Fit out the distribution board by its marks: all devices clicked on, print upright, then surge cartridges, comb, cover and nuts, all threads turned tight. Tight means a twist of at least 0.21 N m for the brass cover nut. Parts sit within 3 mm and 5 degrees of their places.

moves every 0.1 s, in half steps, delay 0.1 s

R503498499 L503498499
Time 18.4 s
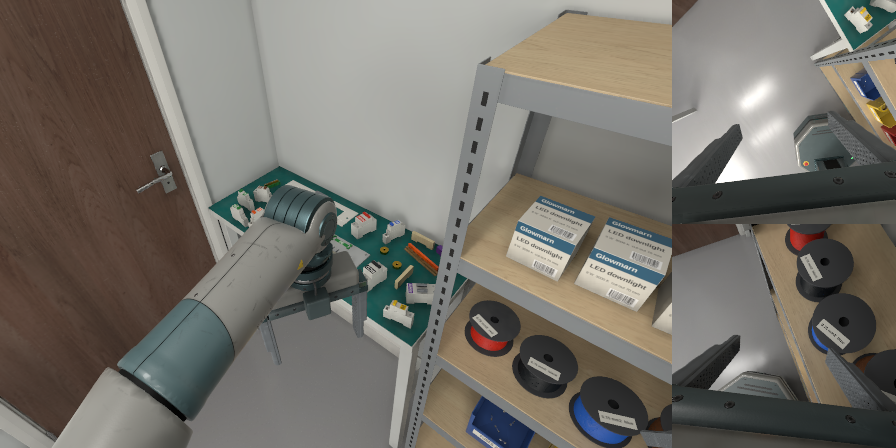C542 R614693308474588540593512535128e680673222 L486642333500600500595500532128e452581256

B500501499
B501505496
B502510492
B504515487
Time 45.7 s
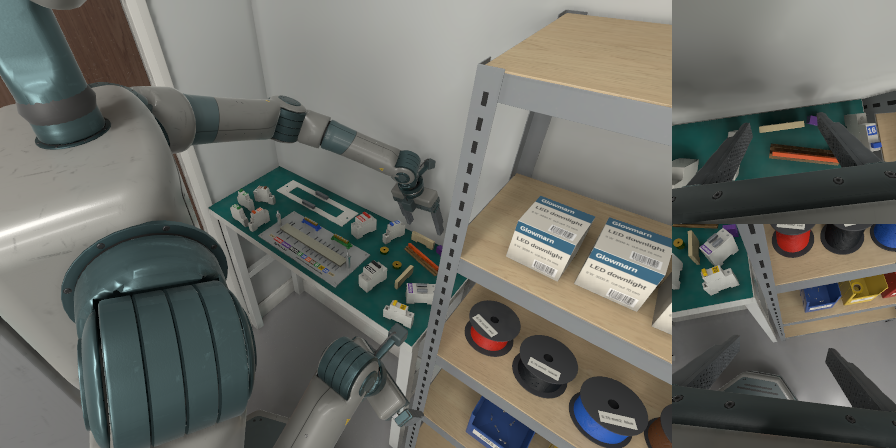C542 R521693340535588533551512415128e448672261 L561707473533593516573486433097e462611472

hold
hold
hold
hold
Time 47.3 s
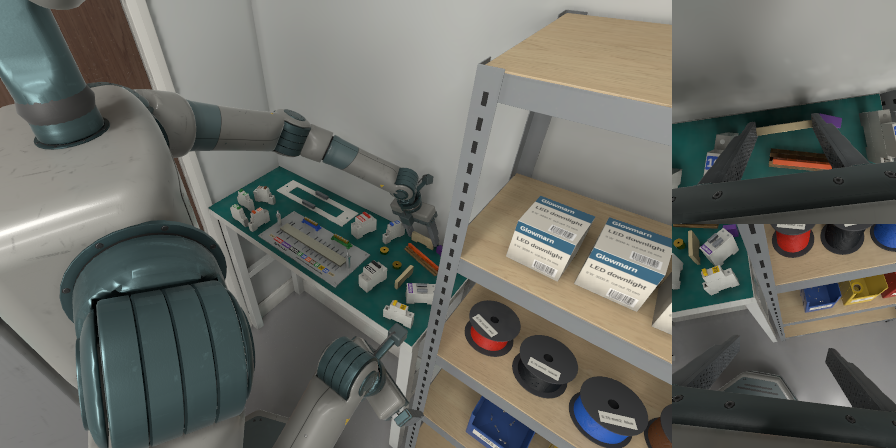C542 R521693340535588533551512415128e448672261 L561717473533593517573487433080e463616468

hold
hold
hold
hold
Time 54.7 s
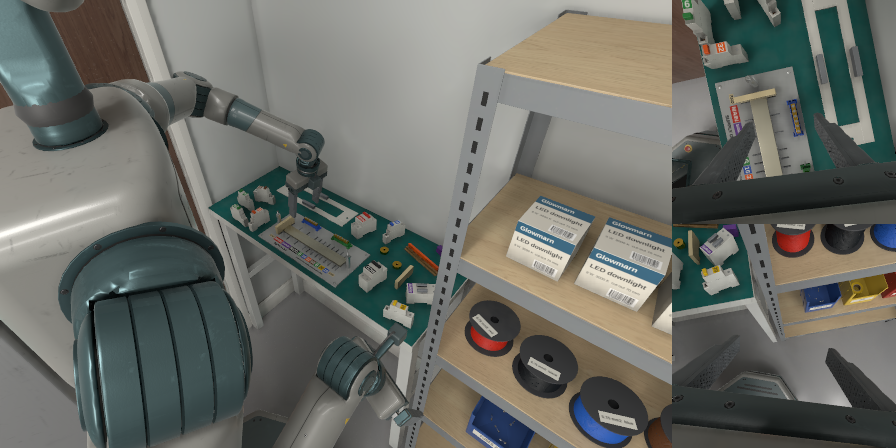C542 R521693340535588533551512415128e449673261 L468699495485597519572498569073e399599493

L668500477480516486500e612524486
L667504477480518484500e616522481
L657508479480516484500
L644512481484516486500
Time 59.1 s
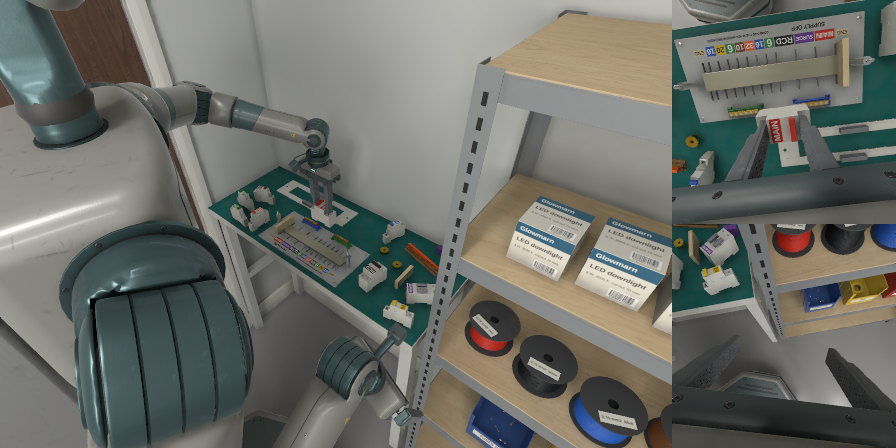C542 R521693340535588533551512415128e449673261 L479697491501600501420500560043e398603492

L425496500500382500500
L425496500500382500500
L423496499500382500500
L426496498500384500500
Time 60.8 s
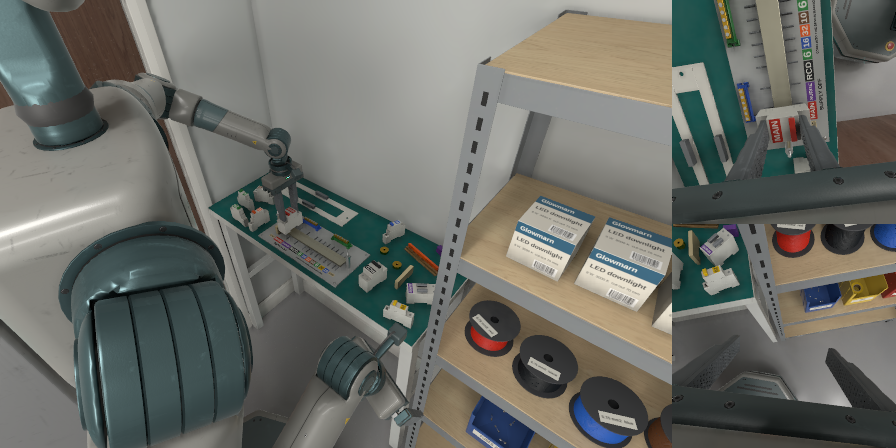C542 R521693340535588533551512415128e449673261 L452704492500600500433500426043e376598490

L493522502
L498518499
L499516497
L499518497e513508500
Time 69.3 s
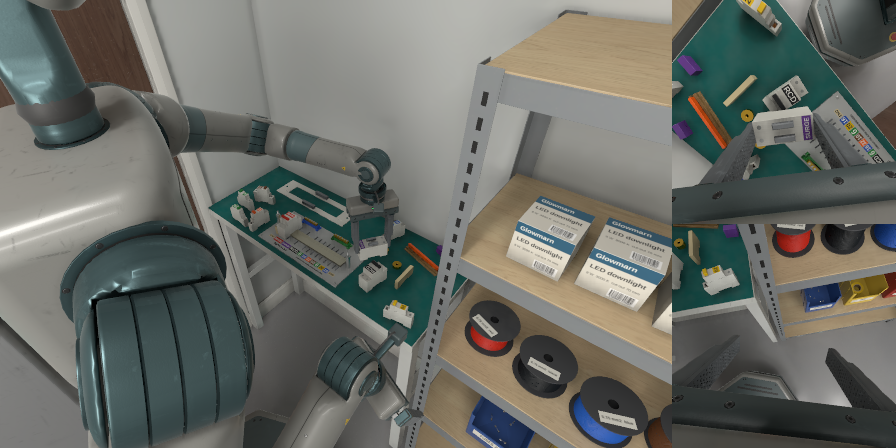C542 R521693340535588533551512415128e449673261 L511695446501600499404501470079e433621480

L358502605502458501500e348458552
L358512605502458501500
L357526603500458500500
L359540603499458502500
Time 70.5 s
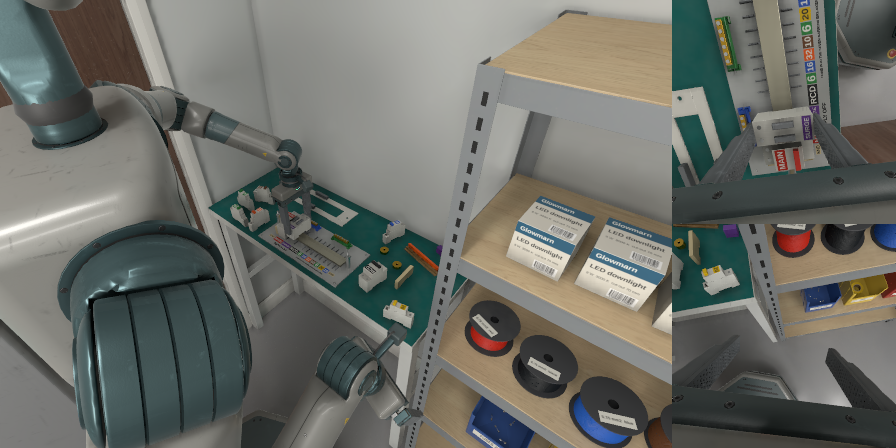C542 R521693340535588533551512415128e449673261 L459710485500600500433500426079e383605489

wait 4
L500496496
hold
hold
L496502499499500497500
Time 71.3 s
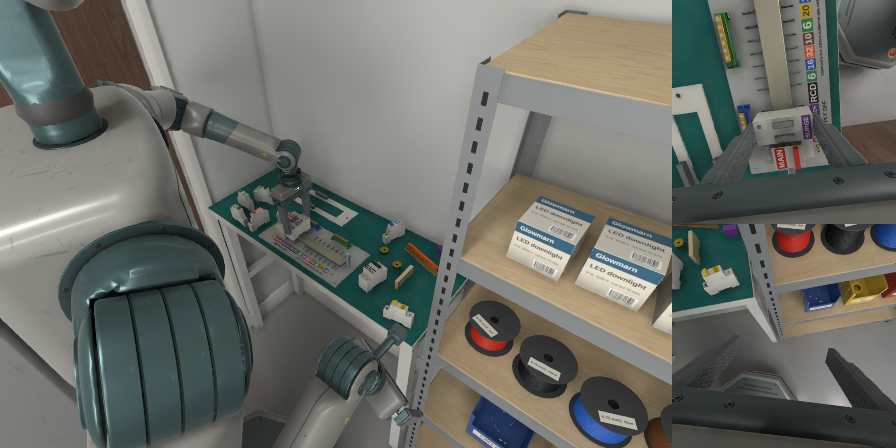C542 R521693340535588533551512415128e449673261 L459710486500600500433500426079e383605489

L493508502
L492514504e497496501
L494516500
L496516499
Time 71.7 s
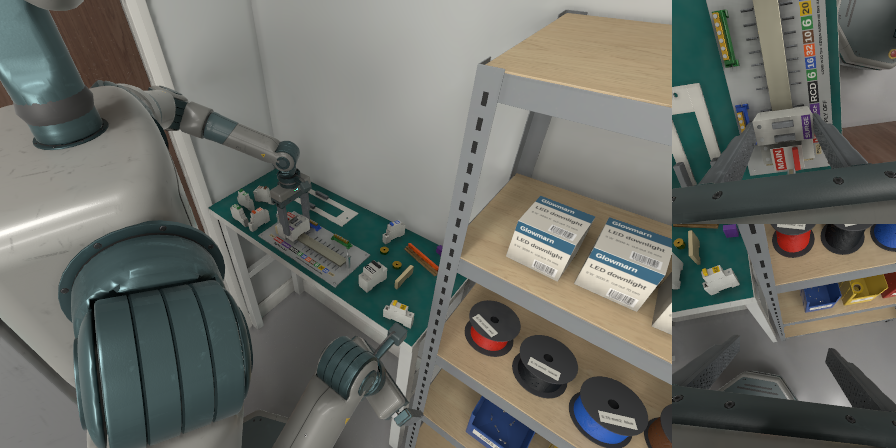C542 R521693340535588533551512415128e449673261 L458712486501600499433500426079e382605489

L499516497
L501518498
L499522497
L500522494
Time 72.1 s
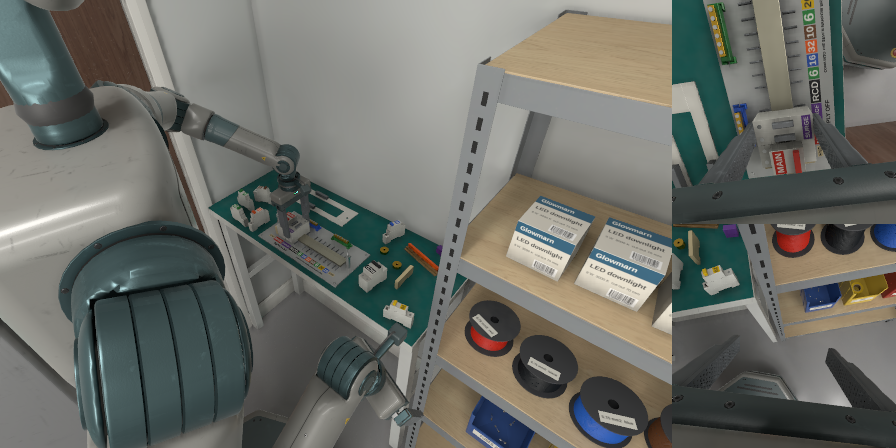C542 R521693340535588533551512415128e449673261 L458715486501600500433500425079e383606488

L500526496
L500528496
L500524496
L500514494
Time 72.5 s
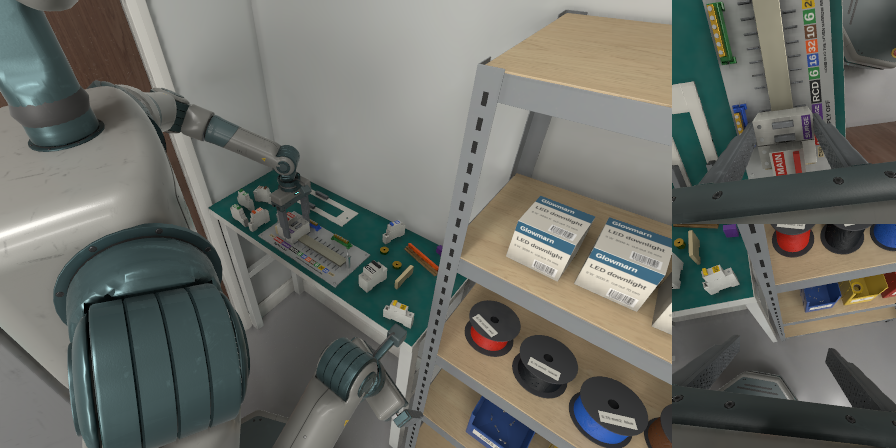C542 R521693340535588533551512415128e449673261 L458715487501600500433500425079e383607488

L500504496
L500498494
L500496494
L500494494
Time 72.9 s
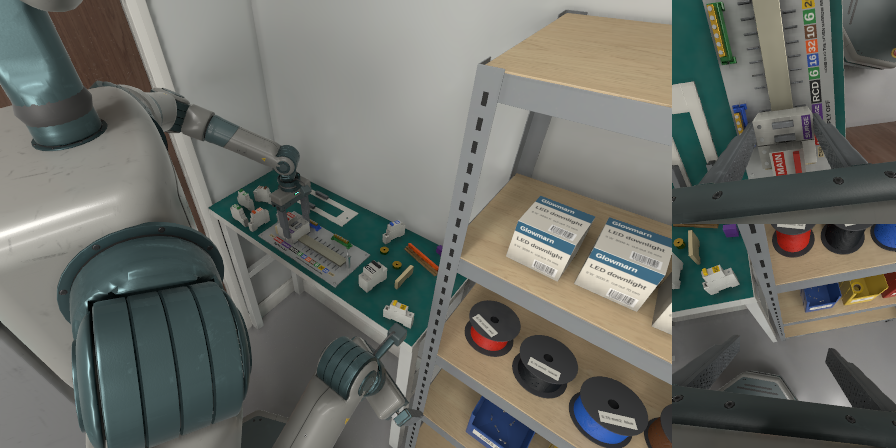C542 R521693340535588533551512415128e449673261 L458715487501600500433500425079e383607488

hold
hold
hold
L500496494498500499510
L500496494498500499508
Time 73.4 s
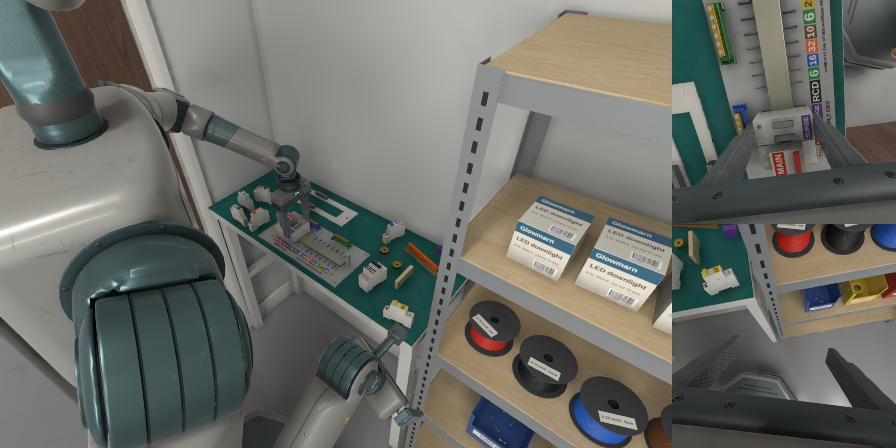C542 R521693340535588533551512415128e449673261 L458715487501600500433500425079e383606488

hold
hold
L498492499
L498480499
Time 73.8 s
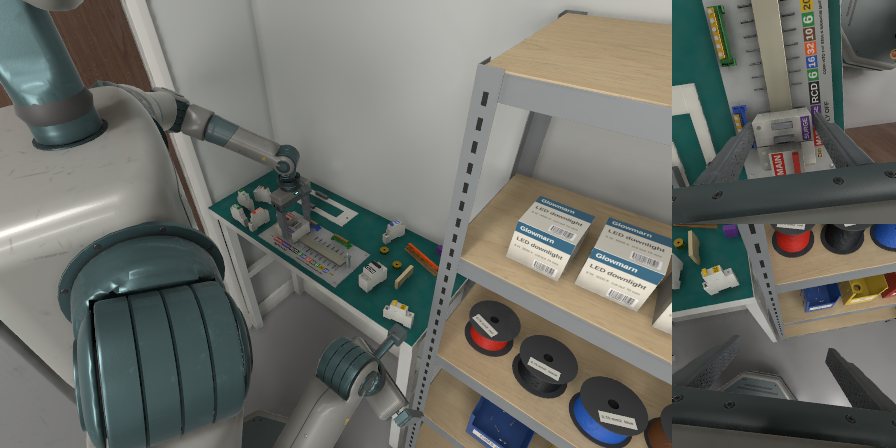C542 R521693340535588533551512415128e449673261 L458715486501600499433500425087e383606488

L507458492
L518436481
L540428462502502501500
L565436441502506501500
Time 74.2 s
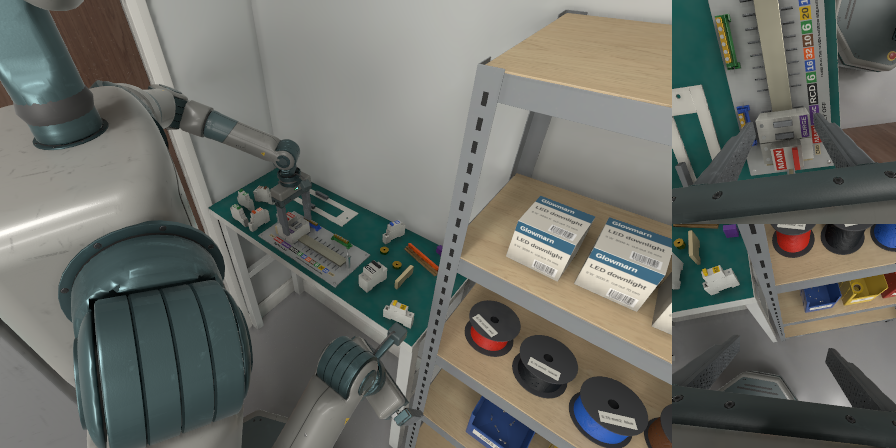C542 R521693340535588533551512415128e449673261 L459709485501600499433500425087e382604489

L588456419500508500500
L606474405500508500500e594552494
L616486396500508500473e611562488
L620492391502508501500e625566480
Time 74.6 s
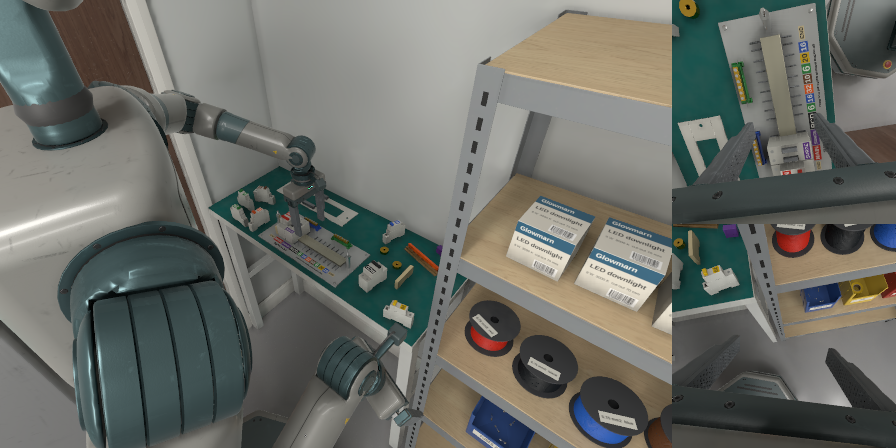C542 R521693340535588533551512415128e449673261 L475702471501600499430500428066e395611489

L620496389502508501500e630566472
L620496389500508500500
L620496391500510500500
L620496391500510500500
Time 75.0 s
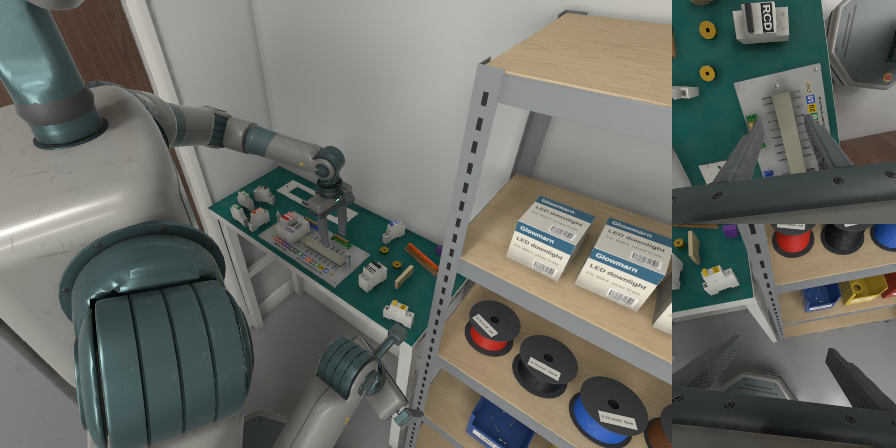C542 R521693340535588533551512415128e449673261 L494701454500600499427500431060e415621484

L616496394500510500500
L610496400501508498500
L592496415501506498500e608524451
L569496434
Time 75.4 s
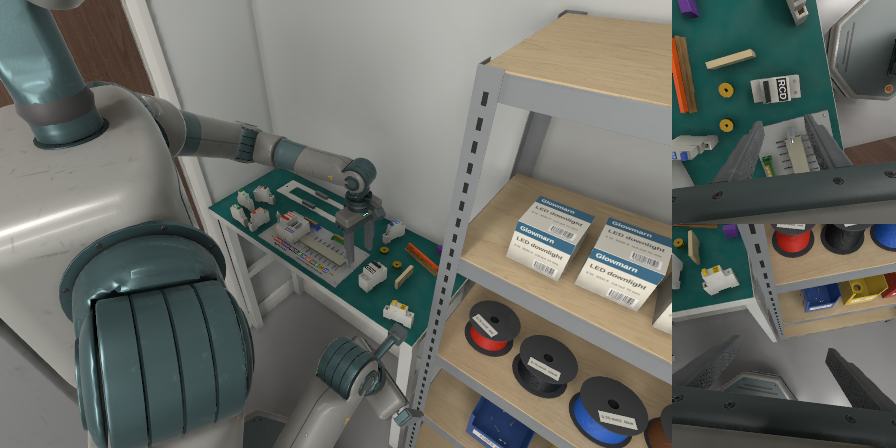C542 R521693340535588533551512415128e449673261 L512701439500600499424500435060e435627475

L543498458
L521498478500502500500
L508498490
hold
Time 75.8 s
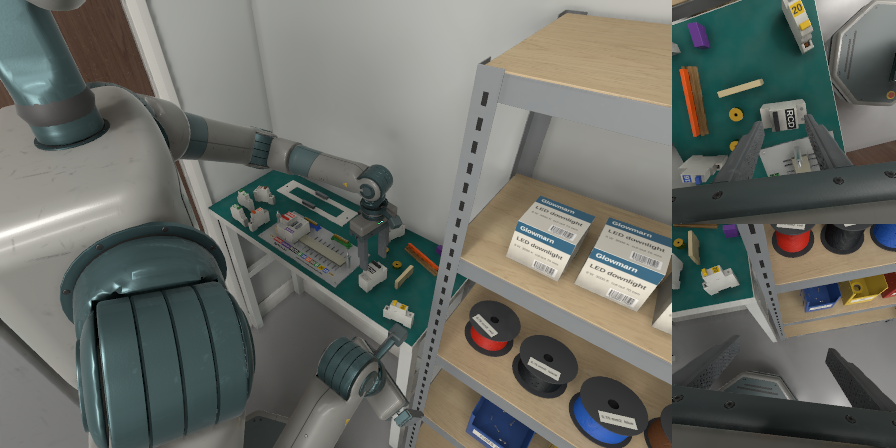C542 R521693340535588533551512415128e449673261 L517701434500600500423500436060e441628473

hold
hold
L499516497
L498532499502500501500
L498546499
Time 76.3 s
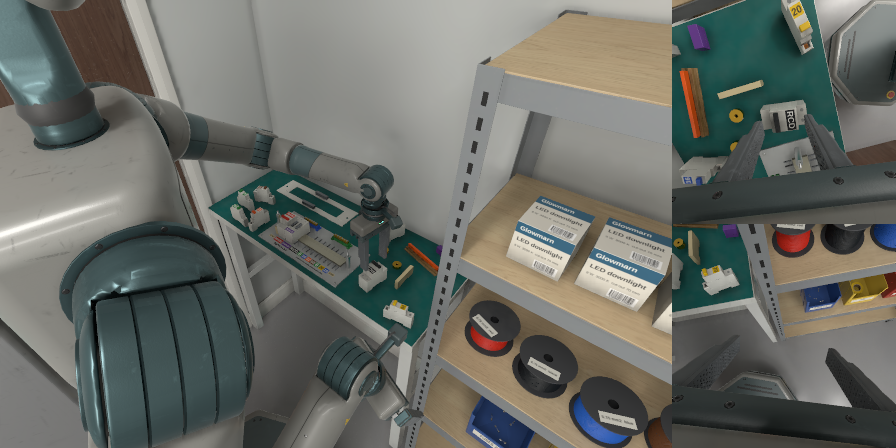C542 R521693340535588533551512415128e449673261 L517702434500600500423500436060e442629472

L498546499
L498538499
L498528499
L498516499
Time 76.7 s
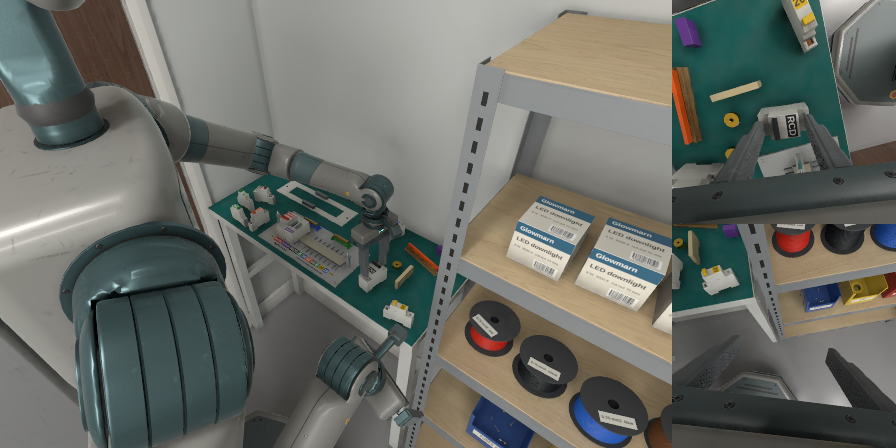C542 R521693340535588533551512415128e449673261 L517709434500600500423500436060e442632470

hold
hold
L499500497501500498471
hold
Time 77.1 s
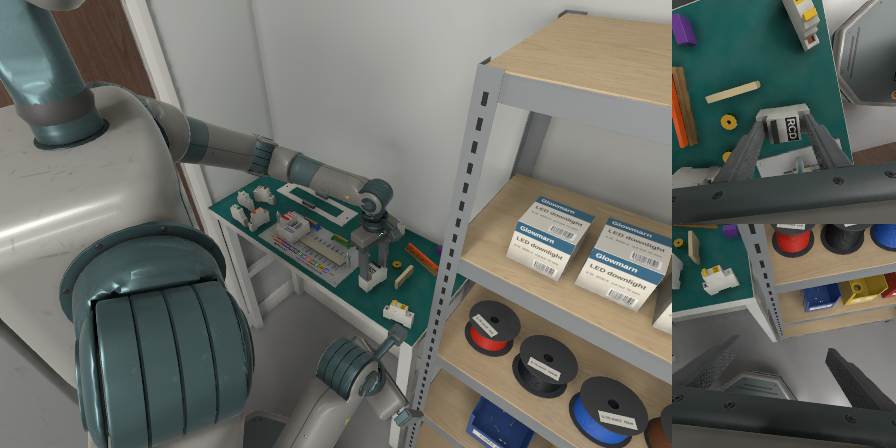C542 R521693340535588533551512415128e449673261 L517711434500600500423500436060e441632470

hold
hold
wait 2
L498486499
L498468499500502500500
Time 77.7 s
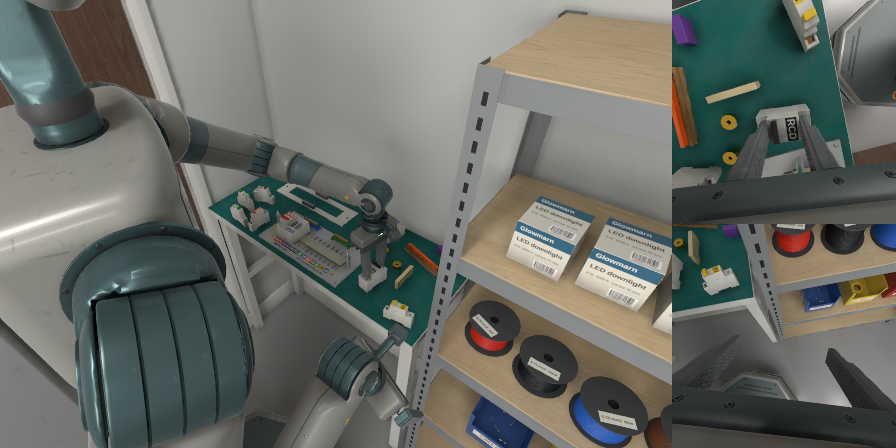C542 R521693340535588533551512415128e449673261 L517711433500600500423501436043e441632470

L494434504500510500500
L488404510500520500500
L473390522500544500500
L458394533500568500500
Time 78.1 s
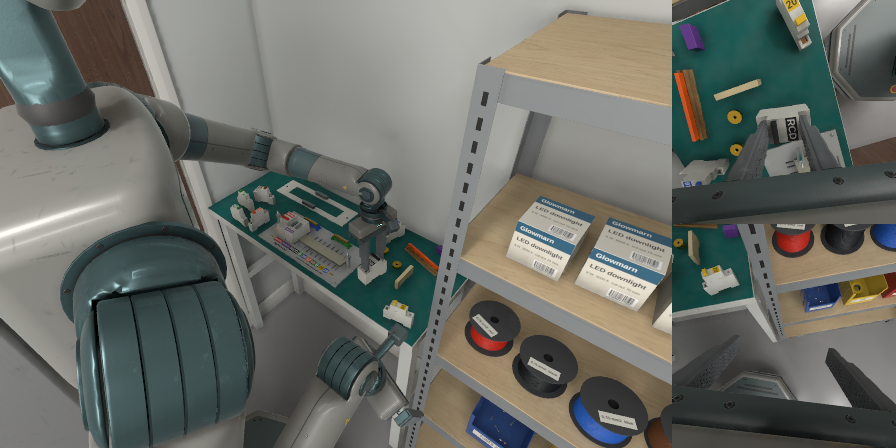C542 R521693340535588533551512415128e449673261 L516701435501600500419501441043e441629472

L444420547499590502500e458424561
L435448555499606502500e444430558
L429474559501614503500e436436553
L426486560502618501500e429442546
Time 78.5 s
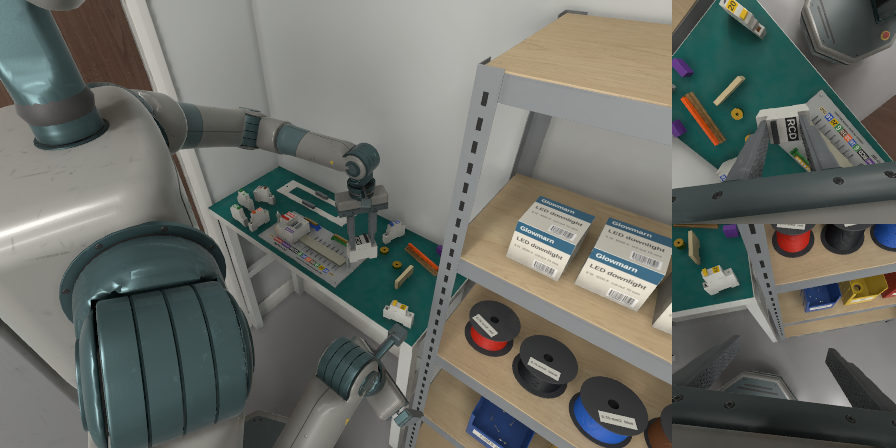C542 R521693340535588533551512415128e449673261 L507689443500600500400500493043e432616483

L428494561500620500500
L428496561500620500500
L428496561499620502500
L428496563502620501500
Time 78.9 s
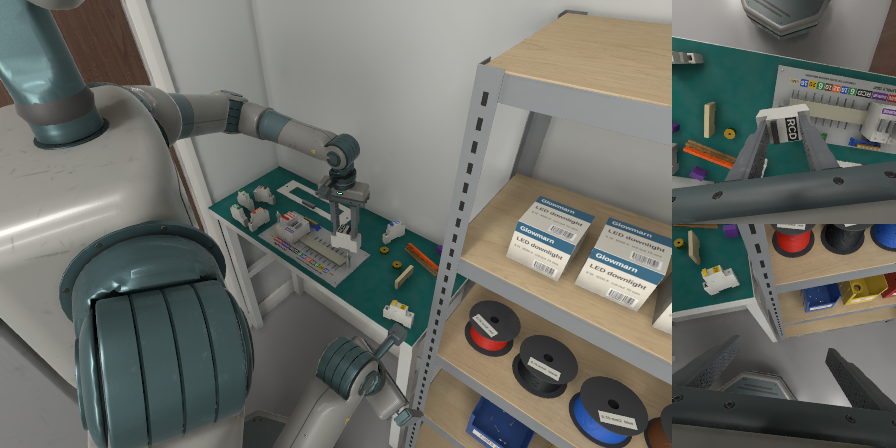C542 R521693340535588533551512415128e449673261 L496689453501600500416500555043e420608489

L428500563502620501500
L426504560500622500500
L426514560500622500500e428458516
L428526561500622500500e431462513
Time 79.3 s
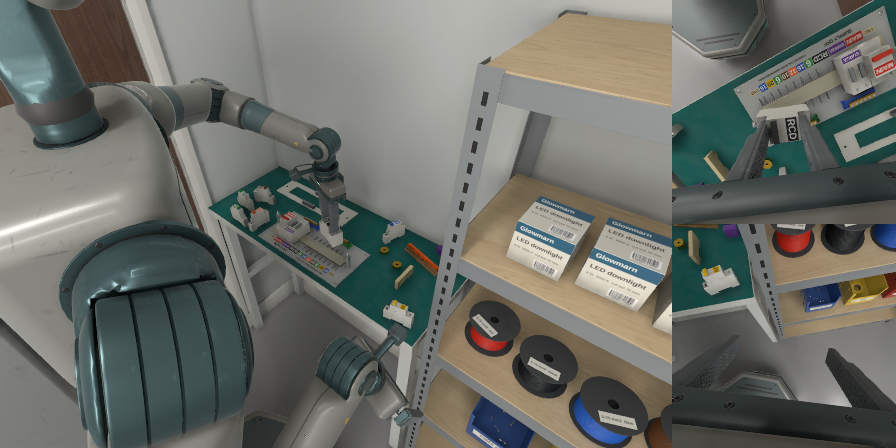C542 R521693340535588533551512415128e449673261 L484690463500600500467500594043e408601493

L428540561502620501500e437468509
L428550561502620501500
L432554558502614501500
L435554555502606501500
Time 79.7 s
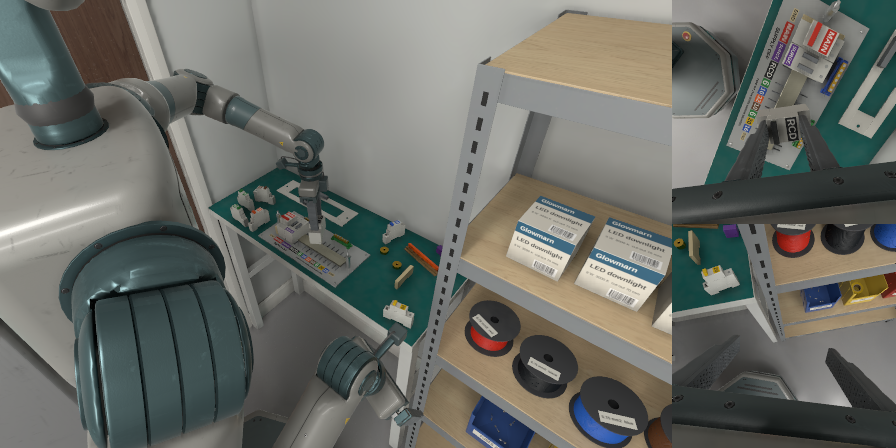C542 R521693340535588533551512415128e449673261 L473697473500600500530500595043e398597494

L448542543500584500500
L464528529500560500500
L479514516500536500500
hold
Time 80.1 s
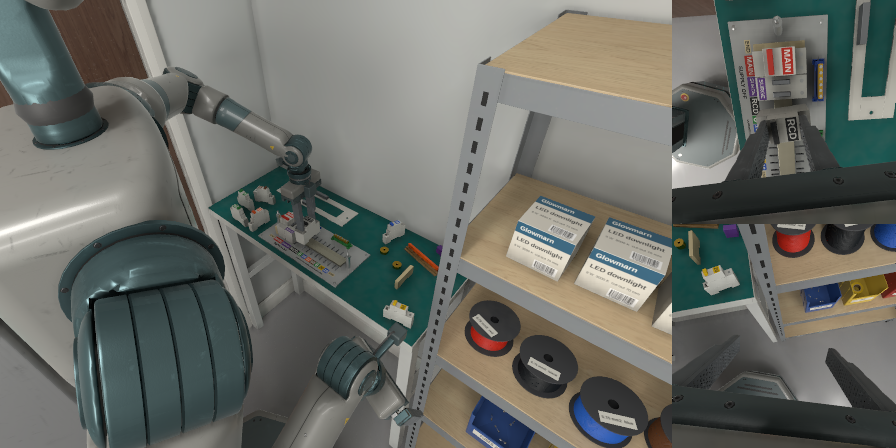C542 R521693340535588533551512415128e449673261 L466703479500600500564500577043e393596494

hold
hold
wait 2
L493506502
L487516506
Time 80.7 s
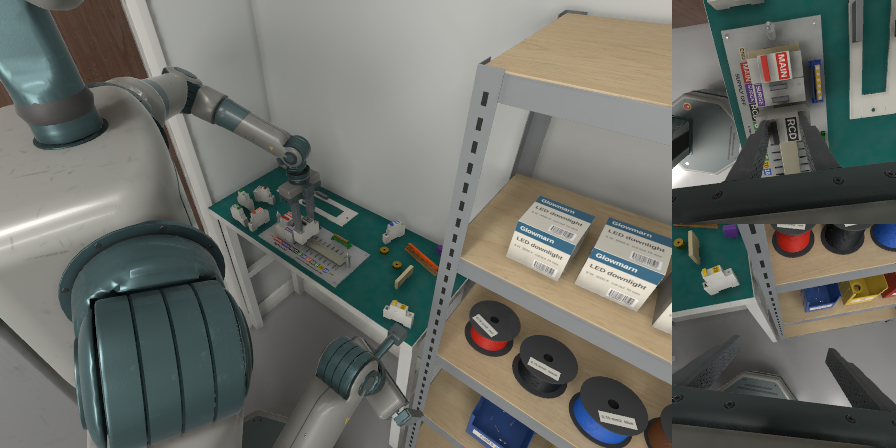C542 R521693340535588533551512415128e449673261 L466704479500600500566500575043e393596494

L487522506
L490520503
L496518499
L499518497
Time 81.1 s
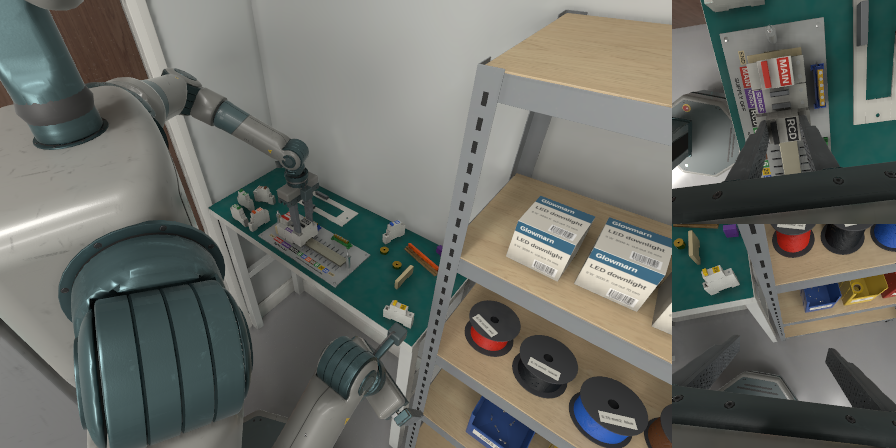C542 R521693340535588533551512415128e449673261 L465708480501600500566500575043e392597493

L499520497
L499522497
L499522497
L499528497
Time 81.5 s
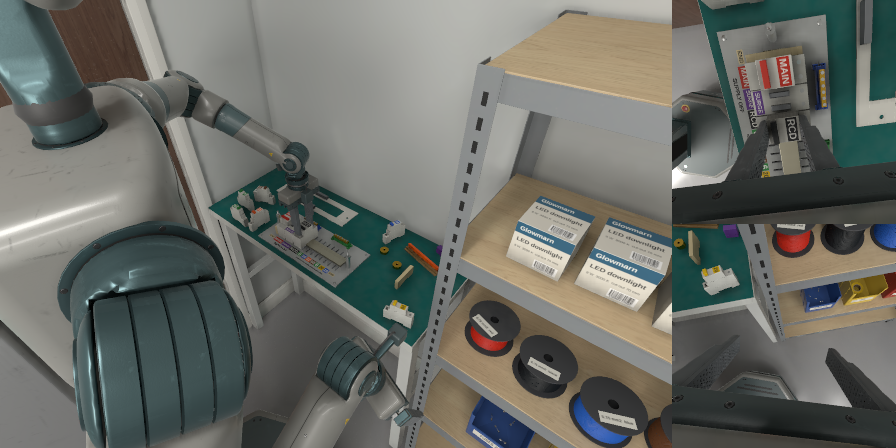C542 R521693340535588533551512415128e449673261 L465709480500600500566500575043e393598493

L499528497500502500500
L499526497
L499514497
L497504497
L499500497
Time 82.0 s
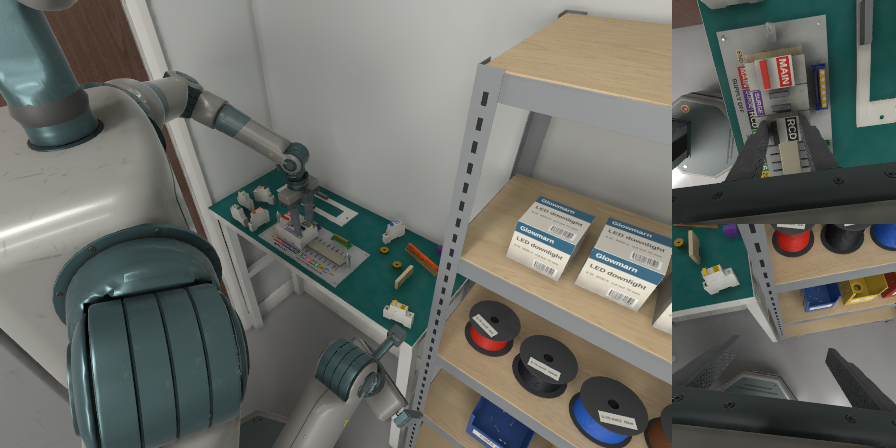C542 R521693340535588533551512415128e449673261 L465710480500600500566500575043e394598493

L499496497
hold
hold
hold
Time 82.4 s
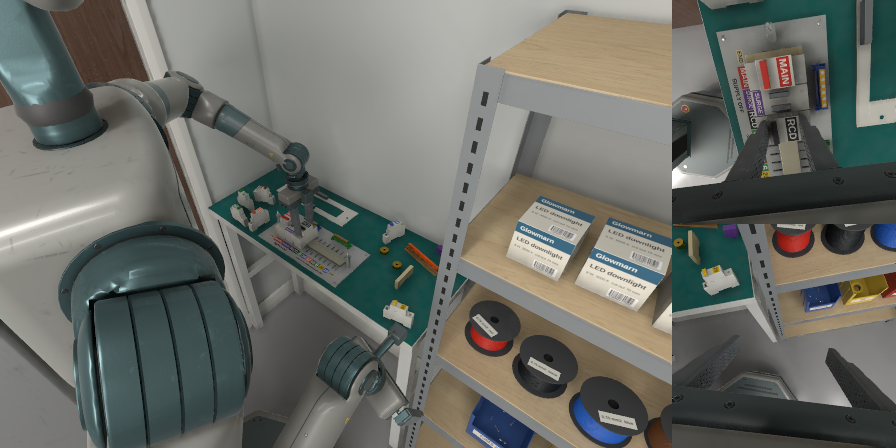C542 R521693340535588533551512415128e449673261 L465710480500600500566500575043e393598493

L499496497500502500510
L499496497500502500508
hold
hold
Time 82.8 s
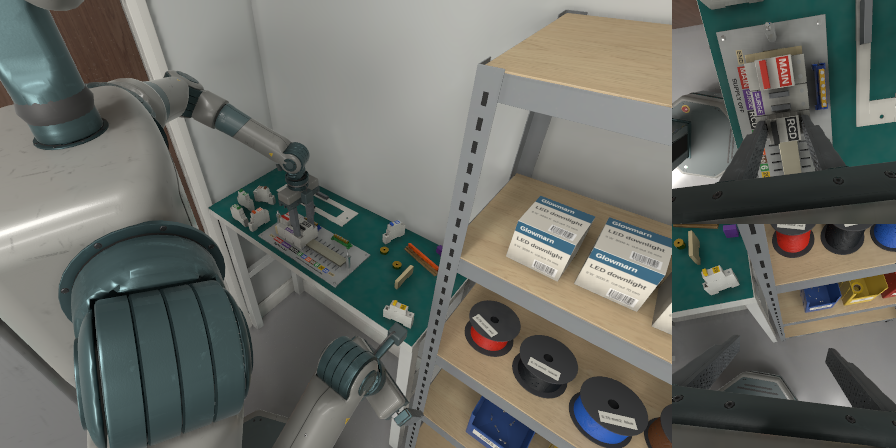C542 R521693340535588533551512415128e449673261 L465710480500600500567500574051e393598493

L499496497
L499486497
L496472499500496500500
L483452506500486500500
L464438516500474500500
